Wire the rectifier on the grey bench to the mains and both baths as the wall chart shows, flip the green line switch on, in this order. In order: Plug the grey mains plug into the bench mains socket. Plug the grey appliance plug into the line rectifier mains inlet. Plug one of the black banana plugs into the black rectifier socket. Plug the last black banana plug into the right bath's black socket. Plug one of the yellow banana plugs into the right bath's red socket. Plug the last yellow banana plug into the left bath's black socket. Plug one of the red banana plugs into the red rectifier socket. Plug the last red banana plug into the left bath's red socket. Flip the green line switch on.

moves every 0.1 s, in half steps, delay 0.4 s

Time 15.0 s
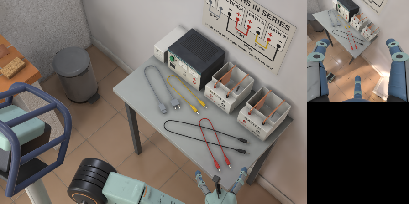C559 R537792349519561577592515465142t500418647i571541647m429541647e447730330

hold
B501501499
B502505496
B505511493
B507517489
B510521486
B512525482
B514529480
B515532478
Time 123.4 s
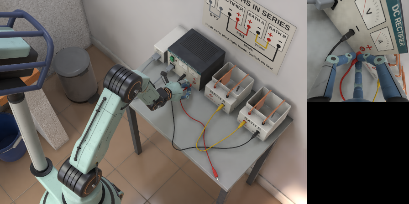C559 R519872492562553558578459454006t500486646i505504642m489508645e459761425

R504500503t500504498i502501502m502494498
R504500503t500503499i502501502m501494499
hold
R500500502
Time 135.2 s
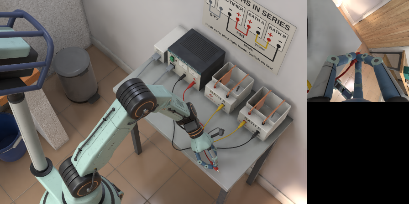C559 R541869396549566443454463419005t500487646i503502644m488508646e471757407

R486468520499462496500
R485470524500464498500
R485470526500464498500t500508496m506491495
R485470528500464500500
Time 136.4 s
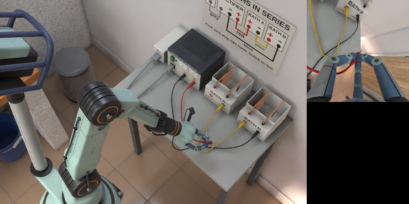C559 R533848413579561497527461412004t500487645i503502644m488508646e446737392

R486486544500462502500t499509495m508490494
R487490550502462502500t499510495i498499499m509489493
R488500565502464500500t499511494m511488492
R491510582500462500500t499511494
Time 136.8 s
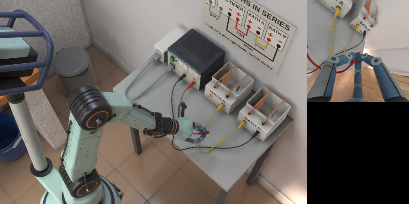C559 R530844422577561519550460423005t500487646i503502645m488507646e440734387

R493522594500462500500t499511494i498498499
R496534597502462500500
R503546594502468500500
R512558588500476500500
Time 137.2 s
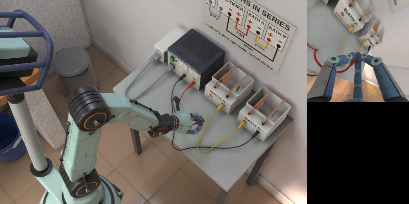C559 R527843434569561539569461439004t500487645i503502645m488507645e439734386

R520570579500484502500
R527576566499496504500
R527572552500502502500
R524560537500504502500
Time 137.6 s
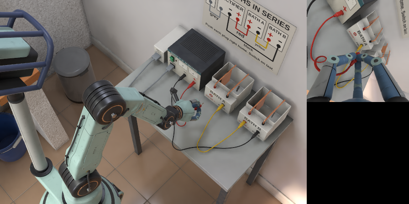C559 R526850455557561554582460458004t500487645i503501645m488507645e449739394

R520544526
R513530517500502500500
R508520510t499508495i500499499m509489493
Rt499506497i501500500m507491495
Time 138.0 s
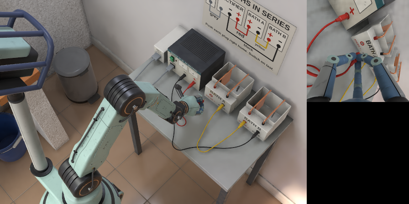C559 R532866468554563555584462461004t500487645i503501645m488507645e462750406

Rt499507497
Rt499508496
Rt499508496
R501498504505500495500
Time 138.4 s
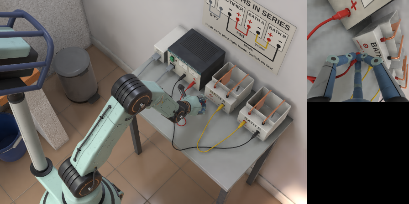C559 R535872471555564554584462460004t500487645i503501644m488507645e467757411

R504498509513500486500
R506498509515500482500
R506498509515500482500
R507500507512500488500t499508496
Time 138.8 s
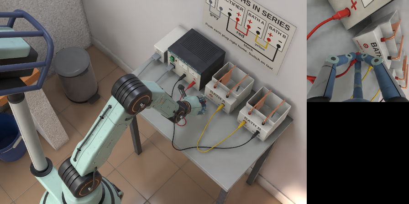C559 R535871471555563555583462460005t500486645i504501645m488507645e467757411

R509504506t499509496i499500500
R509504504t499508496
R506504501t499508496
R504504501t499508496
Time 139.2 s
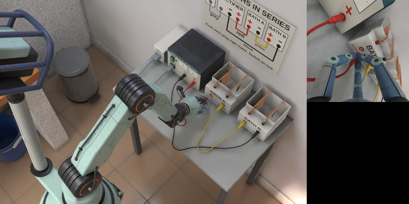C559 R536870474562550561578457456005t500486645i504502645m488507645e469760414

R504504501t499508496
R504502501
R504500503
hold
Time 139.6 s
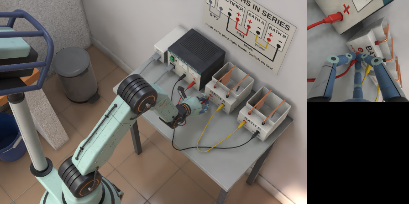C559 R538871474562548561578456455005t500487645i503502645m488507645e471762415

R501500504
hold
hold
R502500500
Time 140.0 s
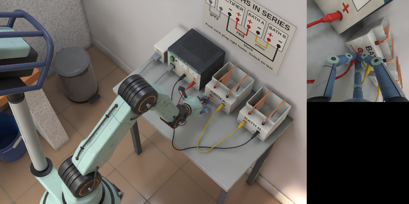C559 R539871475562548561578456455005t500487645i503502645m488507646e471763415

R507498505t499512494i496497497m512488491
R510498510t499516491i490493493m516485487
R514498513t499517490i489493492m518484486
R514500515t499519489i488493492m520482484
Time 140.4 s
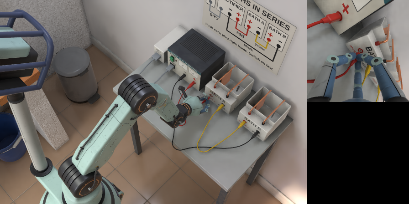C559 R539871475562549561578456455005t500487645i503502645m488507645e471763415

R514500515t499521487i486492490m523481481
R517498517t499522486i486491489m524481480
R515500517t499522486i487492491
R514502515t500520488i481490482m526487481
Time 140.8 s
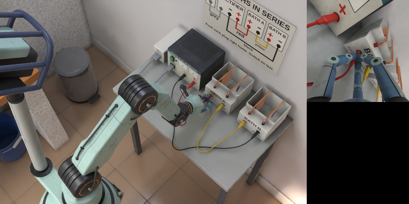C559 R540871476562549561578457455003t500487645i502500644m488507645e472763415

Ri482490484m527487482
hold
R496504497t500517490i486491487m521484483
R490504488t500513493i491494492m513485489
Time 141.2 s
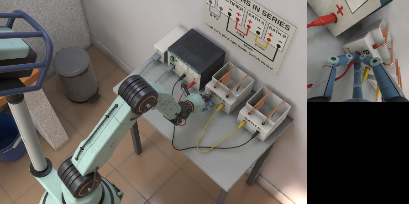C559 R541871478562549561578457455003t500487645i499499642m487506645e472764415

R490504488t500498503i512506508m495494504
hold
Rt500500502m496493503
Rt500504501m503492500
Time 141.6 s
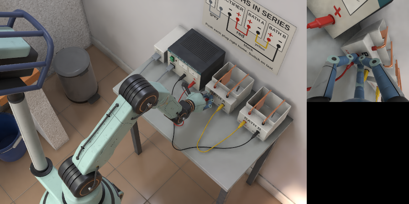C559 R542870478562548561578456455002t500490644i495498639m497511643e472764416

Rt500505500m505494499
Rt500506499
R500502500t500499499i504502500m497498498
R498494500m496498498
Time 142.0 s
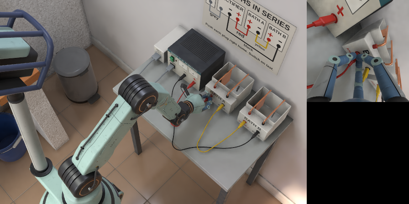C559 R541871477562548561578456455004t500488647i505503646m491508648e472763415

R496486497t500496499i504503500m494498497
R489480492t500492499i507504500m490501498
R482480487t500494500m493503499
R466478486m496503501
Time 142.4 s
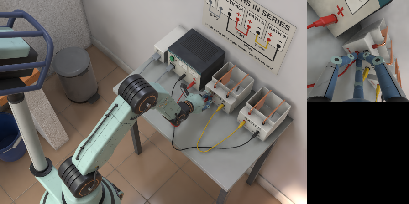C559 R541870477562548561578456455004t500489647i508504647m492508648e472763415

R450478493t500504500i496498500m502500501
R436482519498500502500i496498500m507497501
R429488546t500505500i495498500m504499500
R426492562497500504500t500504500i496498500m504498500
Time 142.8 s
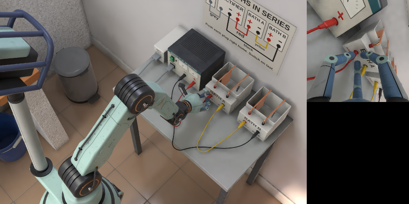C559 R538866475562548561578456455019t500482646i515508647m484508645e469760413

R429492566497500504500t500502499i496497498m504498498
R428494568495500503500t500511494i485491490m515491491
R428494568495500503500t500504498i494497497m505497497
R428494568497500506500t500510495i487493492m512493492
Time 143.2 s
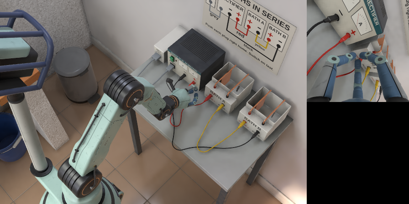C559 R523863481562550561578457455010t500487646i511506647m488507646e461754414

R431492567497500504500t500517490i478488483m521489484
R433494567497500504500t500519488i476486480m523487481
R441494566497500504500t500517490i478487482m521488484
R459496559t500499501i498499500m501500501
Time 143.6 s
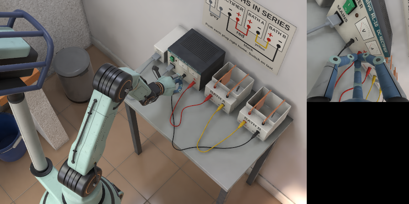C559 R508862495561553559579458456000t500491644i506503644m493504644e452753420

R481496549t500506497i489494494m510495495
R500498535t500514492i481490486m518490487
R510500522t500498502i503502502m498502502
R508500512
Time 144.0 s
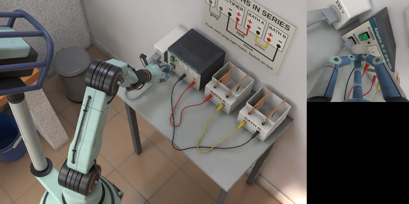C559 R494860510559556558580459457000t500493644i505502644m494503643e444754426

hold
hold
hold
R510498510
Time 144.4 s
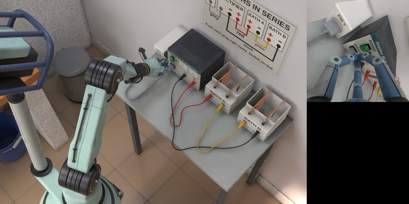C559 R494860517559556558580459457000t500491646i507503646m493503645e443757429

R521498518
R521500520
R516500515
R512498510
R510500510
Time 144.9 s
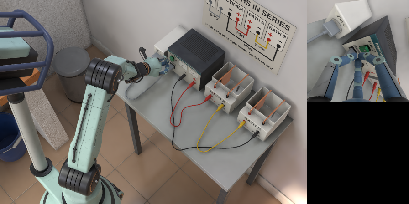C559 R495860518559556558581459457003t500490647i508505647m492505646e444757430

R509502508i503502502
R507504507i505503503
R507504507i507504504
Ri508505504
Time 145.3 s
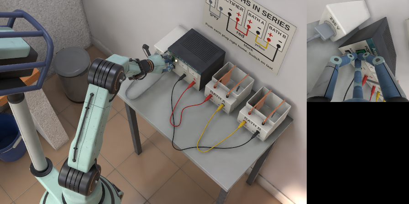C559 R498859521559556558581459457002t500490647i506503645m491505647e445759431

R504504503i509505504
R500504498i510506505
Ri510506505
R500502500i510506505
hold
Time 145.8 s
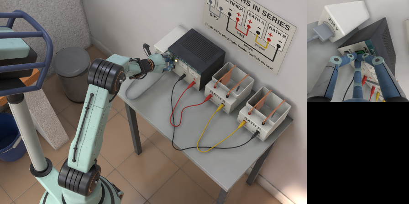C559 R499859521559556558581459457002t500489647i505503644m490505647e445759431

Ri510506505
R500498500500500502500
R483494483497500504500i510506505
R462488463495500503500t500495500i514509504m495503500
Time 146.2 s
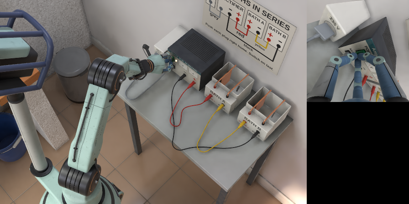C559 R498860521559556558581459457003t500490647i507504645m491505647e445759431

R444478441493500507500t500483500i516510499m485509500
R436468429488500512500t500491500i499499497m495503500
R437456421485500516500t500489499i504502497m489506500
R445446425485500516500t500496499i499499498m495503500
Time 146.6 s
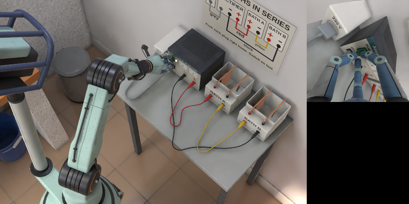C559 R496859518558558557581460458009t500490647i515509650m491505647e444758430

R451440426483502515500t500485500i512507499m485508500
R451436426483502517500t500495500i504502500m495503500
R452438428485500518500t500487500i512507500m488507500
R456440431485500514500t500479500i519511500m481511500
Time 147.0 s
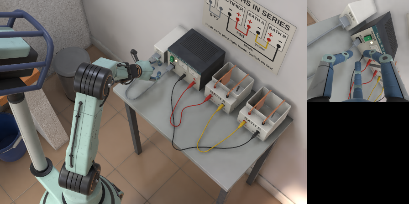C559 R482851503553567552585464461032t500476647i521513647m480511647e438746418

R463454444490500510500t500468500i528516500m472516500
R471466460492500509500t500463500i533519500m468519500
R486484479t500471499i527516499m473516499
Rt500484499
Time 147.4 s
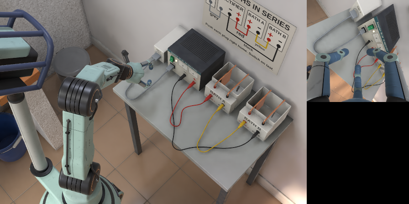C559 R472838487545577544588469464057t500463647i531518647m469518647e431735397

Rm493504499
Rt500498500
hold
hold
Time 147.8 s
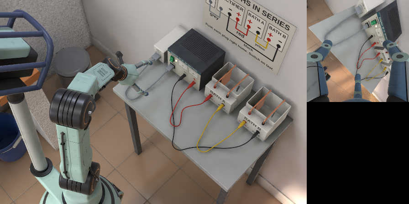C559 R467832479541581541590472466140t500421647i568539647m433539647e428731385

hold
hold
hold
hold
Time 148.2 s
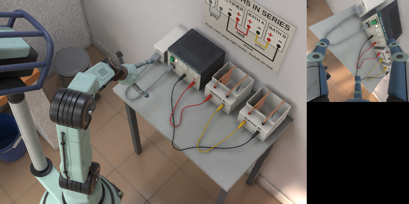C559 R467833479541581541590472466142t500418647i571541646m429541647e428731385

hold
hold
hold
hold
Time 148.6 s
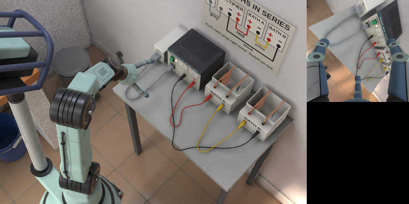C559 R467833479541581541590472466142t500417647i571541646m429541647e428731385

hold
hold
hold
hold
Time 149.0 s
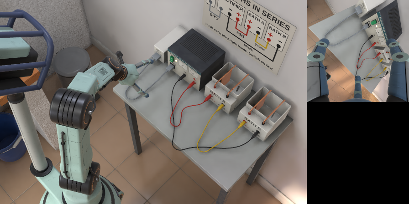C559 R467833479541581541590472466142t500417647i571541646m429541647e428731385

done
